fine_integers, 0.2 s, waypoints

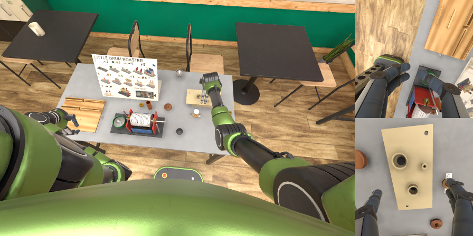R 679 -119 98, -1 0 -100, -100 1 1, 126, tips 0 -75 145, 12 73 146, -12 74 147. L 306 557 232, 0 0 -100, 98 19 0, 15, tips 0 17 145, 12 -16 147, -12 -16 147. Base. Camera 93 7 957, 40 4 -91, 10 -100 0
67902,-11917,9783,22143,-22258,-110,12610,0,-7543,14514,1152,7342,14644,-1152,7387,14652,30623,55694,23181,20030,24193,34,1519,0,1663,14512,1152,-1571,14669,-1152,-1560,14694,0,0,0

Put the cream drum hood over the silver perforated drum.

68558,-13116,7682,22246,-22201,-98,12610,0,-7496,14488,1151,7425,14606,-1152,7381,14628,30556,55732,23183,20124,24115,-99,1517,0,1637,14502,1152,-1485,14645,-1151,-1550,14699,-1,-61,-1
